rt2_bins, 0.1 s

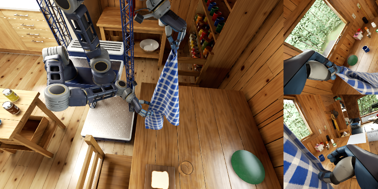R 437 464 399, -6 95 -30, 100 7 0, 39, tips 13 13 104, 17 66 105, 4 65 105, -10 66 102. L 387 524 786, 8 19 -98, -37 -91 -21, 0, tips 22 -37 103, 18 -45 106, 5 -27 98, -10 -39 103. Camera 866 434 1116, -59 -3 -81, -9 100 2

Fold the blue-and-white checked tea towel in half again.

0 128 128 128 128 128 128 129 128 128 128 128 128 128 128 128 128 128 128 128 128 128 128 128 128 128 255 128 128 128 128 128 128 128 128 128 128 128 128
